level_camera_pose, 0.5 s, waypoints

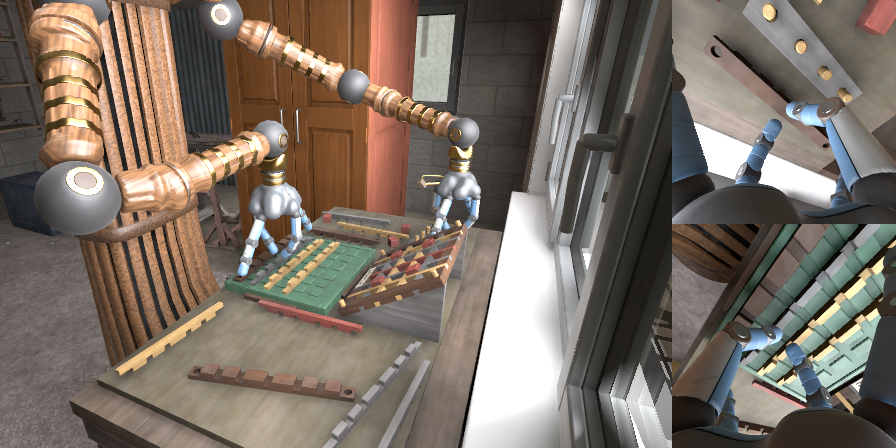R -147 444 915, 1 100 3, 87 1 -49, 15, tips 0 -17 179, 136 0 165, -1 18 179, -136 0 166. L 348 467 1103, 0 100 0, -80 0 60, 16, tips 0 18 179, 146 0 158, 0 -18 178, -146 0 158. Base. Camera 531, 0 38 93, 100 1 0
R463611479501600503587501451015t500500500i500500500m500500500r500500500 L587617526500600500420500560016t500500500i500500500m500500500r500500500 B500500500

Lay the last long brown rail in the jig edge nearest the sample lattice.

R464610433501600501545500411016t500499500i509500493m501500500r491500492 Lm500501500
